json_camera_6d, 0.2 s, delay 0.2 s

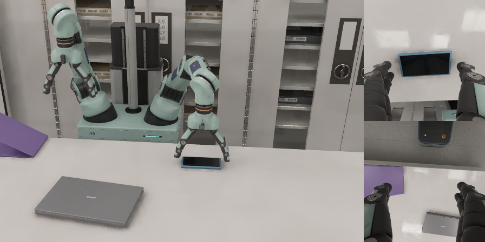R -428 -118 1727, -1 90 44, 100 4 -6, 152, tips 0 -92 177, 15 90 178, -15 90 178. L 75 123 1673, -1 90 44, -100 -4 5, 152, tips 0 92 177, 15 -91 178, -15 -90 178. Camera 887, 1 -90 -44
{"right": {"position": [-0.428, -0.118, 1.727], "rotation": [0.074, -0.436, 0.897, 0.997, 0.044, -0.061], "gripper": 0.152, "thumb": [0.000, -0.092, 0.177], "index": [0.015, 0.090, 0.178], "middle": [-0.015, 0.090, 0.178]}, "left": {"position": [0.075, 0.123, 1.673], "rotation": [-0.060, 0.436, -0.898, -0.998, -0.038, 0.049], "gripper": 0.152, "thumb": [0.000, 0.092, 0.177], "index": [0.015, -0.091, 0.178], "middle": [-0.015, -0.090, 0.178]}}

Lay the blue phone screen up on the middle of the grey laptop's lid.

{"right": {"position": [-0.428, -0.118, 1.727], "rotation": [0.074, -0.436, 0.897, 0.997, 0.044, -0.061], "gripper": 0.152, "thumb": [0.000, -0.092, 0.177], "index": [0.015, 0.090, 0.178], "middle": [-0.015, 0.090, 0.178]}, "left": {"position": [0.074, 0.126, 1.673], "rotation": [-0.061, 0.437, -0.897, -0.998, -0.037, 0.050], "gripper": 0.152, "thumb": [0.000, 0.091, 0.177], "index": [0.015, -0.090, 0.178], "middle": [-0.015, -0.090, 0.178]}}
